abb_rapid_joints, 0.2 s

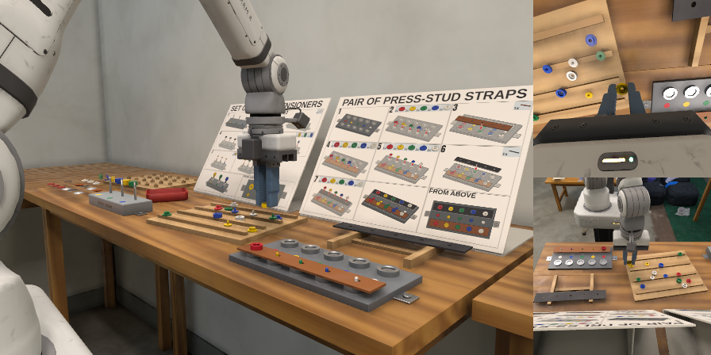R joints -20 28 103 0 49 17, 551 182 68, 0 0 -100, 6 -100 0, 18. Torso joints 400. Camera 65 -409 212, 63 77 -13, 77 -64 -2
MoveAbsJ [-20.2,27.7,103.4,0.3,48.8,16.6], vmax, fine, tool0;
g_MoveTo 17.9;
Set_torso [399.7];

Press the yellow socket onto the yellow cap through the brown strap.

MoveAbsJ [-17.1,22.1,110.2,0.2,47.8,13.5], vmax, fine, tool0;
g_MoveTo 0.0;
